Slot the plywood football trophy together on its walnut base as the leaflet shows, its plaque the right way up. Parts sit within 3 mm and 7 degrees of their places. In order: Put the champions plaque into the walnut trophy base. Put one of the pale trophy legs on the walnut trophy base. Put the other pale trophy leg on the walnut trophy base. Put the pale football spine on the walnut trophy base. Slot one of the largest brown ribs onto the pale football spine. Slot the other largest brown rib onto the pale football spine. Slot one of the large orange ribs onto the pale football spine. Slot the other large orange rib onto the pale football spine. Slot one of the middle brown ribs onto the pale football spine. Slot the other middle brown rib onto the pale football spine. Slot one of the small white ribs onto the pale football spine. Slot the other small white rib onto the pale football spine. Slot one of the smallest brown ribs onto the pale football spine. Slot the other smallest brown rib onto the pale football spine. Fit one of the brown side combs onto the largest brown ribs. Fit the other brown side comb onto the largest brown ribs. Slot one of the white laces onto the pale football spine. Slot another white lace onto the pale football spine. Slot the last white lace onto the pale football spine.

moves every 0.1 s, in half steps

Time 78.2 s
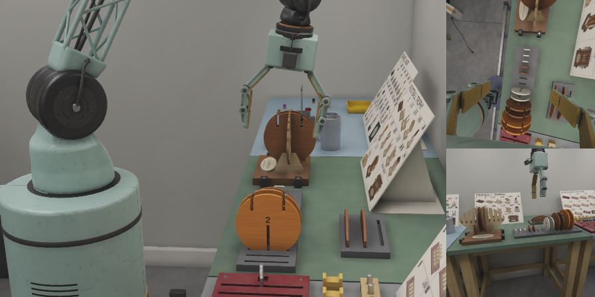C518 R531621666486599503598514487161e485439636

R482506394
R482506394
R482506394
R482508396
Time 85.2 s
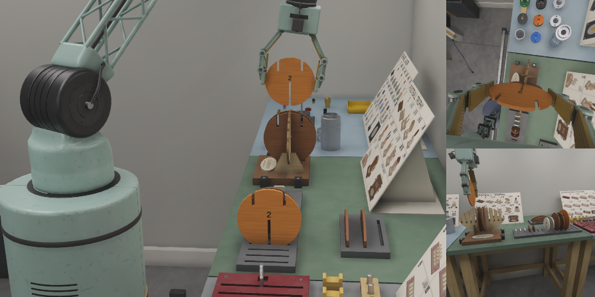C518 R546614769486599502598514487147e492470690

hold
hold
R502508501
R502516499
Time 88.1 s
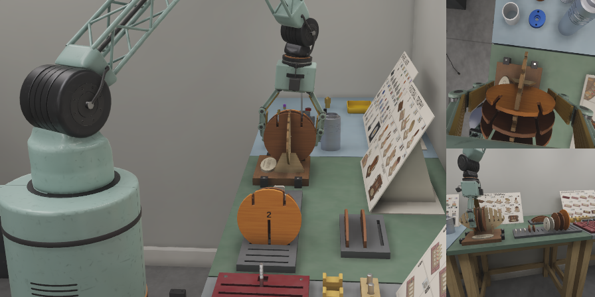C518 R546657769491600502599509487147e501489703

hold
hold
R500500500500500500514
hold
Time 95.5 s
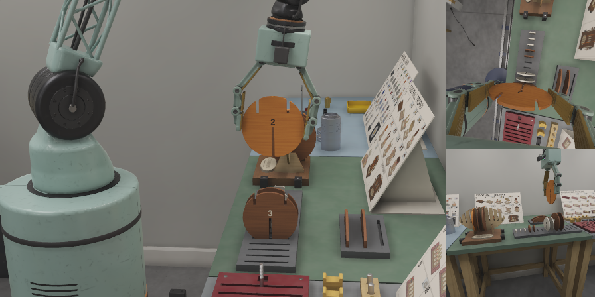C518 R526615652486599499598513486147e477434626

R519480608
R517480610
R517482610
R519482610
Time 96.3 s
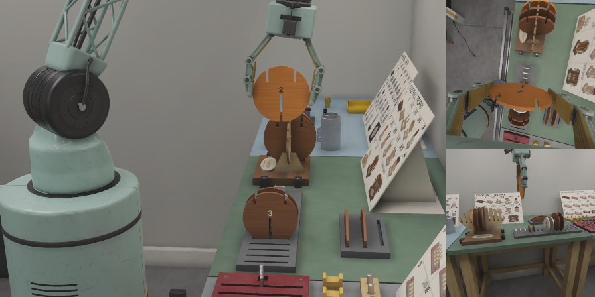C518 R535606698486599500598514486147e479440648

R519482610
R519482608
R519482610
R519482610
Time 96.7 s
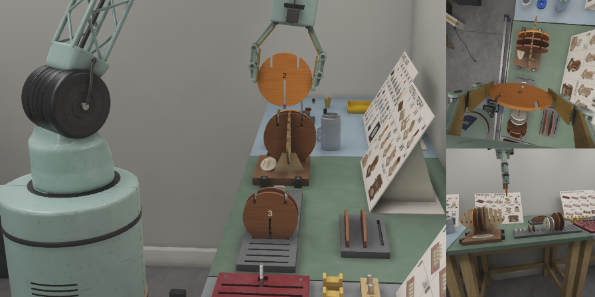C518 R539601722486599500598514486147e481446659

R519484610
R517498600
R515522585504500499500
R511546563
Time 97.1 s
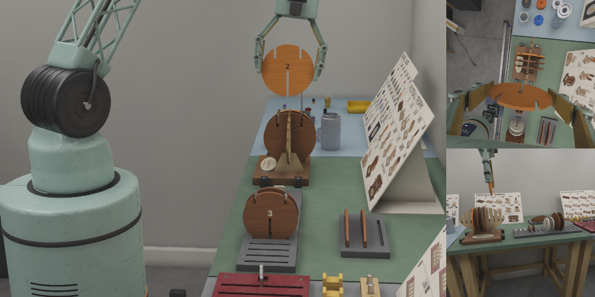C518 R543601743485599499598514487147e485454672

R506564539
R503562519
R500546508
R499524502
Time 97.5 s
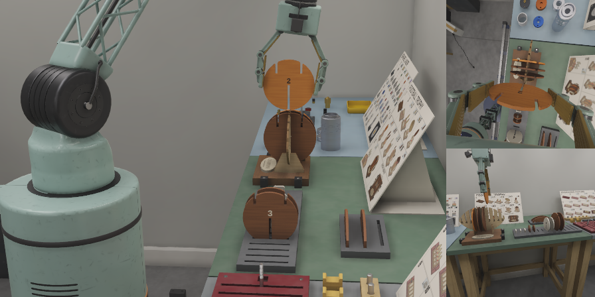C518 R543612748485599501598515487147e490460678

R500510500
hold
hold
R501508498
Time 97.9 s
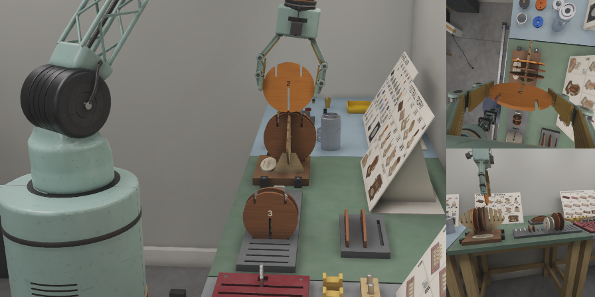C518 R543614748486599502598514487147e490460678

R501516498
R501520498501500498500
R500524500
R500534500
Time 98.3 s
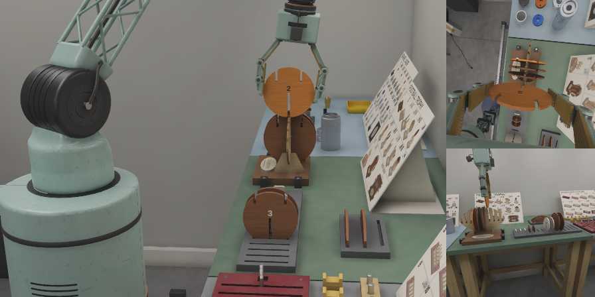C518 R543618748487599502598513487147e491461679

R500548500
R500558500
R500562500
R500562500
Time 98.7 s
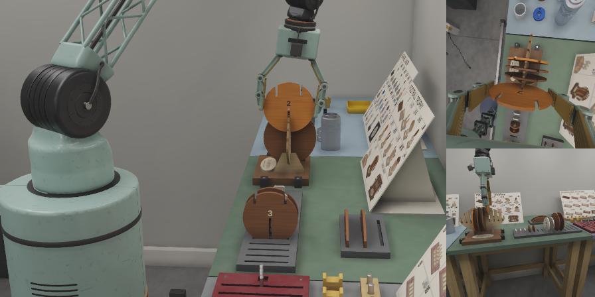C518 R544630748486599501598514487147e495467683

R500564500
R500564500
R498564499
R500560500
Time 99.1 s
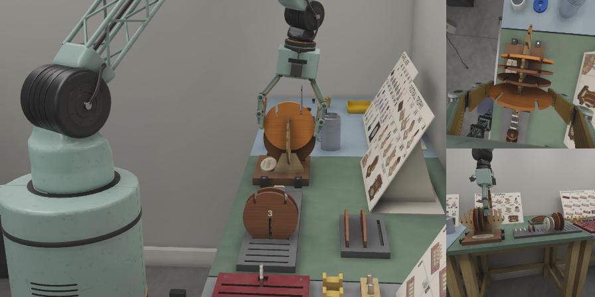C518 R544645748487599501598513487147e500474688

R500556500
R500540500
R500526500
R500510500
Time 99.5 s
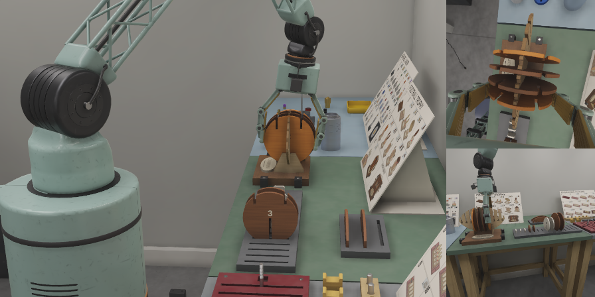C518 R544654748487599501598513487147e503480692

hold
hold
hold
R500502500500500500513
hold
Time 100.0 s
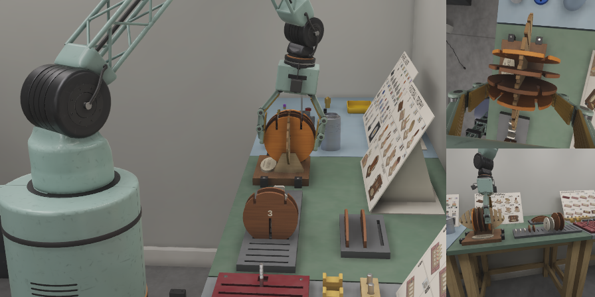C518 R544654748487599502598513487147e503479692

hold
hold
hold
hold
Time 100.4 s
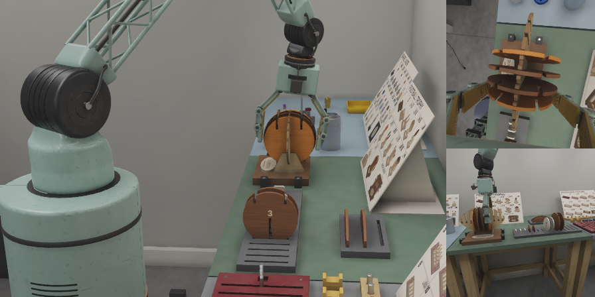C518 R544654748487599502598513487161e503480692

R501494498
R501484498
R504464499
R506444500
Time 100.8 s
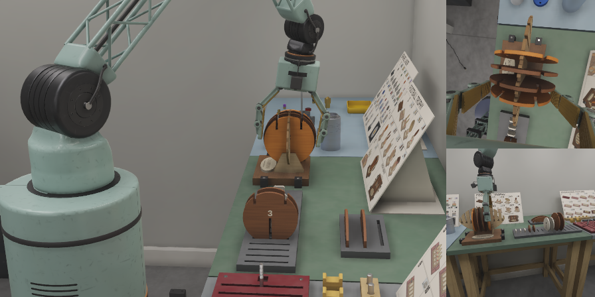C518 R544650748487599502598513487161e502477690

R508424500
R508406500
R504400493
R500400484
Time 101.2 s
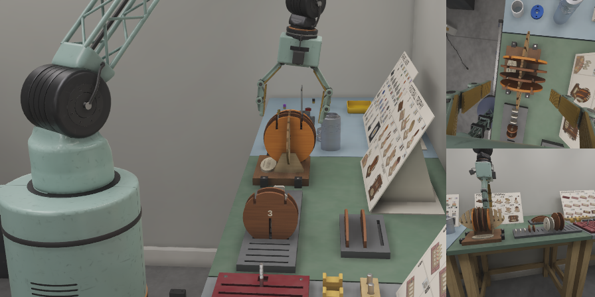C518 R545631747488599502598513487161e496467683

R497412464
R493432440
R488460420497500503482
R483484405
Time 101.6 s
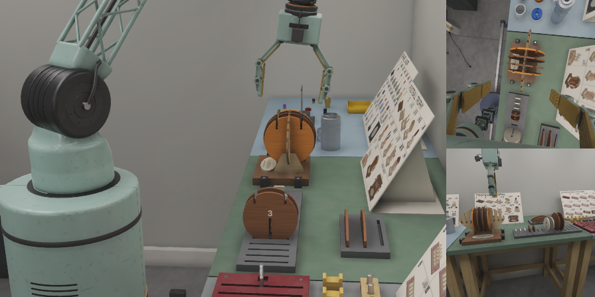C518 R544616735488599503598513487161e489455671

R482502396
R482510394
R484512397
R482514396
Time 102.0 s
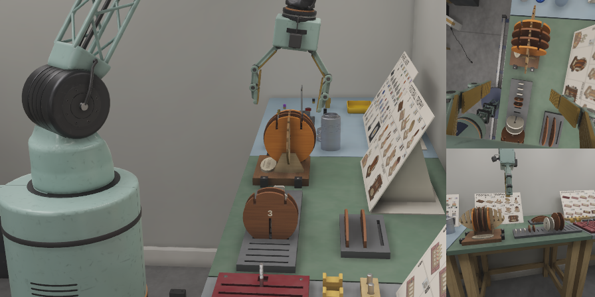C518 R540617712487599503598513487159e487448658

R482512396
R482512394
R482512394
R482514396
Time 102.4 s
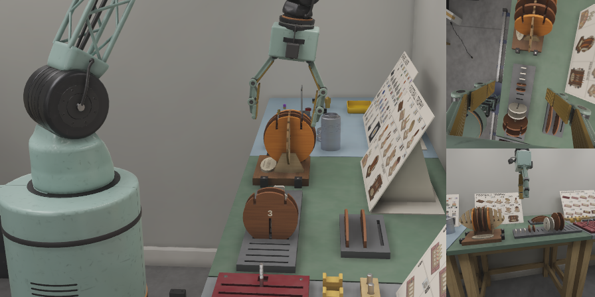C518 R535620689487599503598514487143e486443647

R482514396
R482512396
R482512396496500501500
R484512397
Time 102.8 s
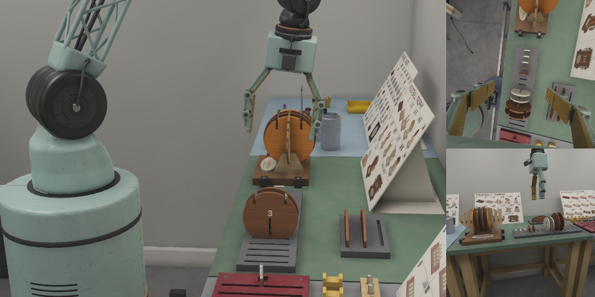C518 R531623667487599504598514487143e485440635

R482514394
R482516396
R483526400
R483540405
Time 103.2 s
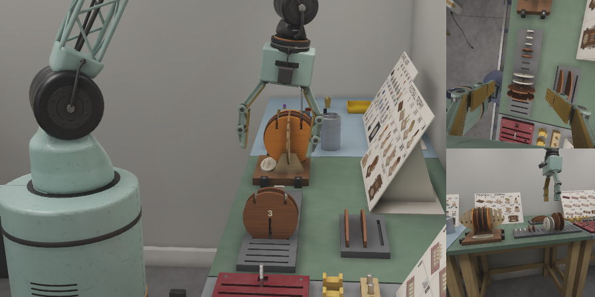C518 R527627644486599504598514487143e487438624

R488562420
R488582441
R491596465
R491602485
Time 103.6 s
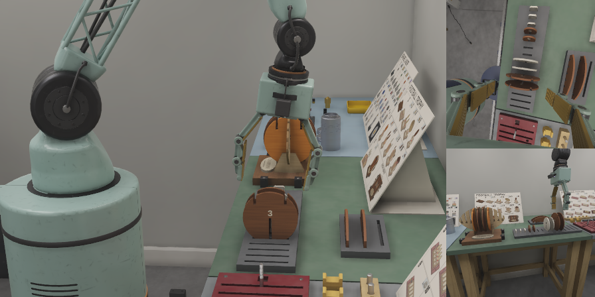C518 R525643631486599503598515487143e503446620

R491598496
R492588500
R492564500
R494540500
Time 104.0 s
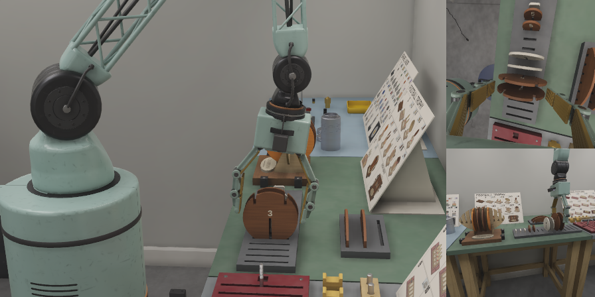C518 R523662631486599502598515487143e521461626

R496522499
R498508499
R500502500500500500500
hold
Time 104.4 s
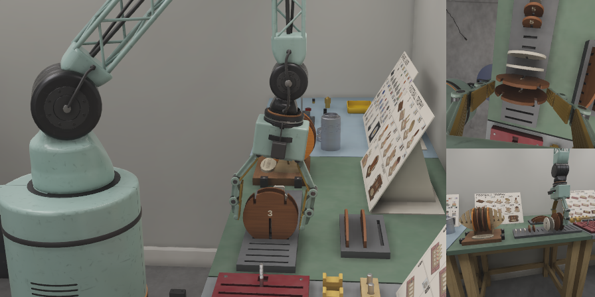C518 R522665631486599501598514487143e524463627

hold
R500500500500500500460
R500500500500500500460
R500500500500500500460
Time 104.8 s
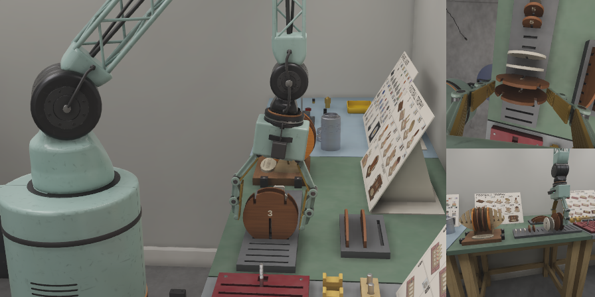C518 R522665631486599501598514487137e524463627

hold
R500500500500500500460
R500500500500500500490
R500498500500500500490
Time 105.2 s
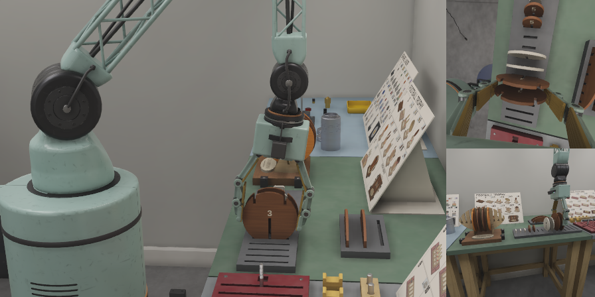C518 R522665631486599501598514487128e524463627

R500490500500500500490
R500476500
R500452500
R500430500
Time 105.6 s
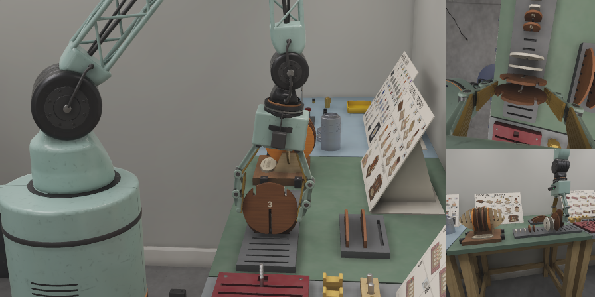C518 R522657631486599502598514487128e518458625

R498412499
R499400502
R502396509
R503398519
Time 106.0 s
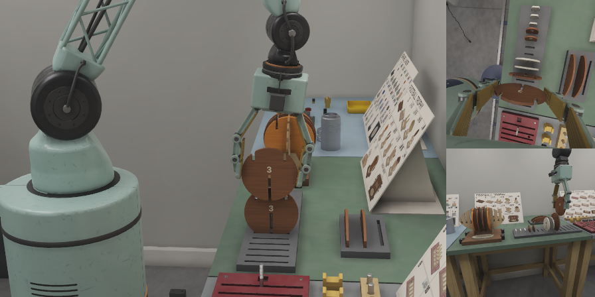C518 R523635632487599502598513486128e496442620

R507408543
R510422565
R515446585
R516464597
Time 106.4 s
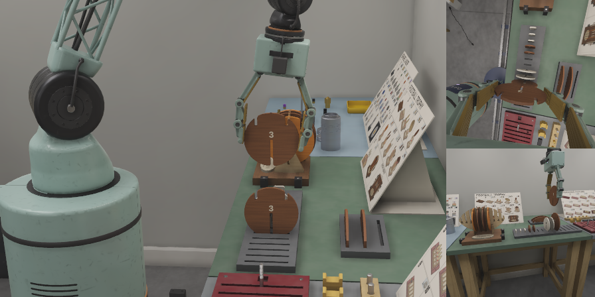C518 R525619647487599500598513486128e480435624

R518478606
R517484608
R518486606
R518486606
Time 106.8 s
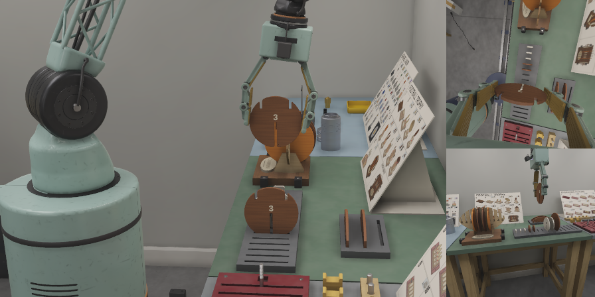C518 R529615670486599499598514486128e479437635

R517486608
R517486608
R517484608
R517486608
